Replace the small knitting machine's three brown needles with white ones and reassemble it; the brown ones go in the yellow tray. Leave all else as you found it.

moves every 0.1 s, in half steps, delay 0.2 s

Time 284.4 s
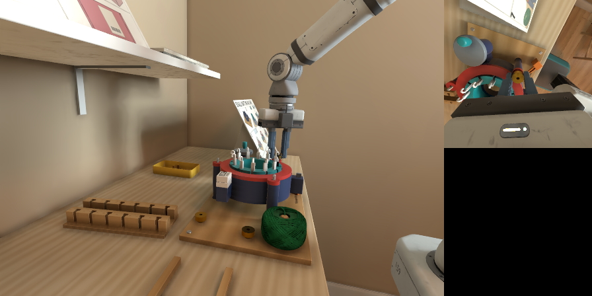C513 R541542407499600500600501506024e598437351

R500500500500626500500
R500500500498626499500
R500500500498626499500
R500500500498626499500
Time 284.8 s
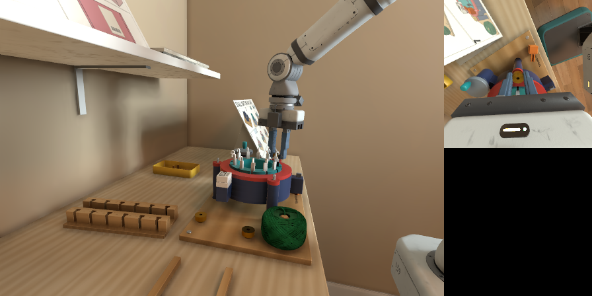C513 R541542407499600500569501428023e598437350

R500500500498626499500
R500500500498626499500
R500500500498626499500
R500500500498626499500
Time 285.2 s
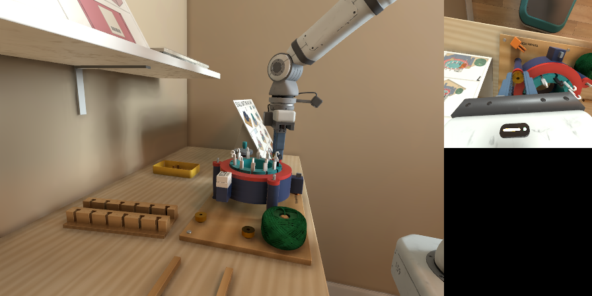C513 R541542407499600500486500401023e598437350

R500500500498626499500
R500500500498626499500
R500500500498626499500
R500502500500626500500
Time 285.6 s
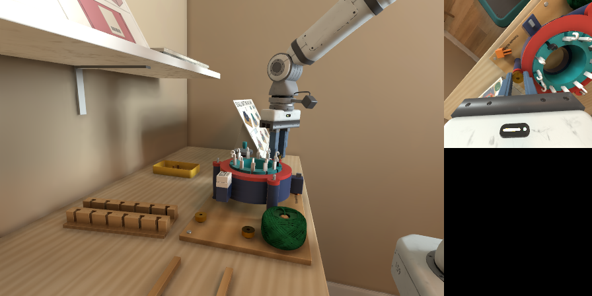C513 R541542407499600500414500449023e598437350

R500502500500626500500
R500502500500626500500
R500502500500626500500
R500502500500626500500
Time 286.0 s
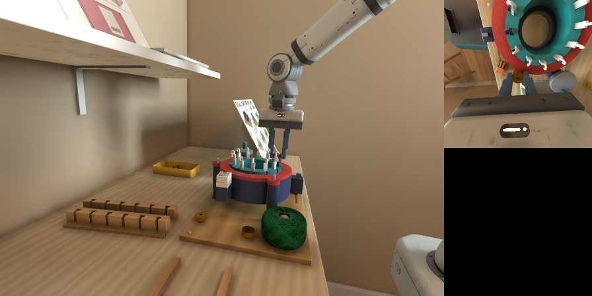C513 R541542407499600500406499535023e598437351

R500502500498626499500
R500502500498626499500
R500502500498626499500
R500502500500616500510
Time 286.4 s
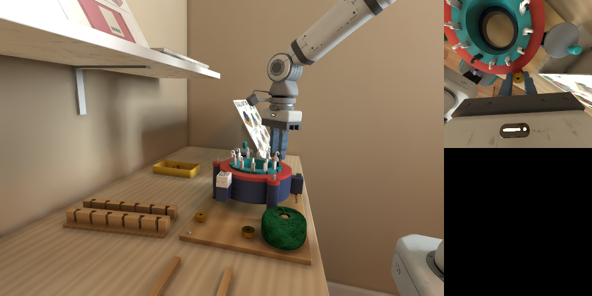C513 R541542407500600500469500595023e598437351

R500502500500572500508
R500502500498518499500
R500500500500452500500
R500498500500402500500
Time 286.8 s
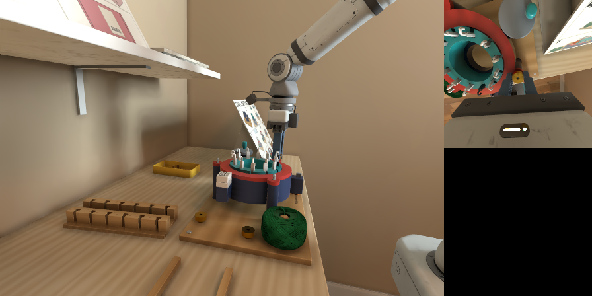C513 R541542407499600500543500590027e598437350

R501498498500378500500
R500500500500376500500
R500500500499376502500
R500500500499374502500
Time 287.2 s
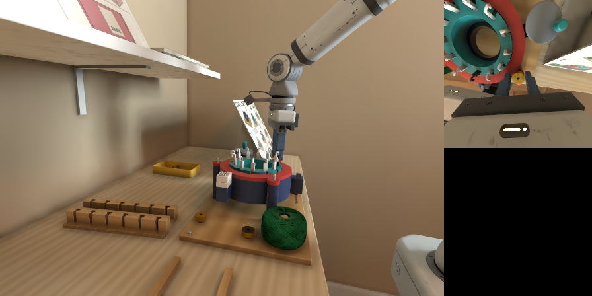C513 R541542406500600500489500599031e598437351

R502500501500374500500
R502500501500374500500
R500500500500374500500
R500500500500374500500
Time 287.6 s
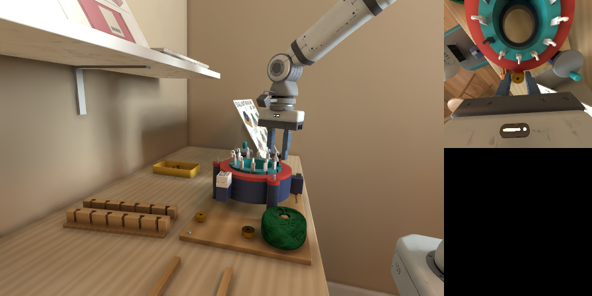C513 R541542407499600500422500563031e598437351

R500500500500374500500
R500500500499374502500
R500500500499374502500
R500500500502376501500
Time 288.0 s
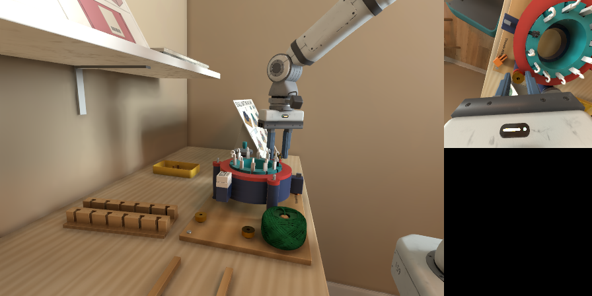C513 R541542407500600500405500467031e598437351

R500498500502376501500
R501498498500374500500
R500500500500374500500
R500500500500374500500
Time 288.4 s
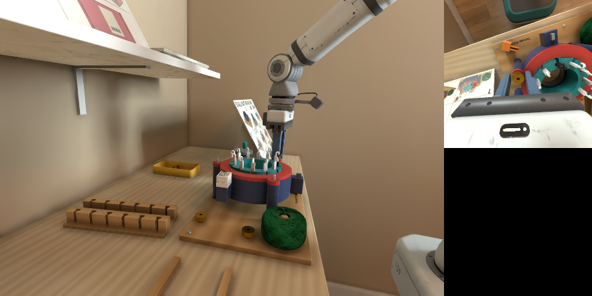C513 R541542407499600500466500406031e598437351

R500500500500374500500
R500500500500374500500
R500500500500374500500
R500500500499374502500
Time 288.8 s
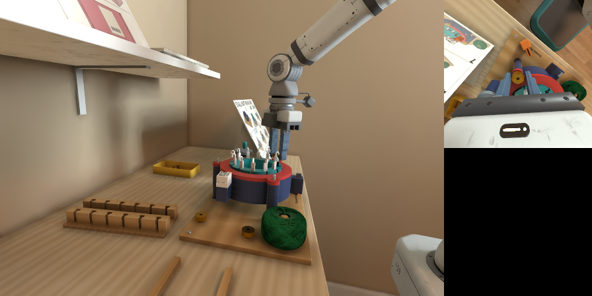C513 R541542406500600500552500415031e598437351

R500500500499376502500
R500500500501384503500
R500498500502424501500
hold
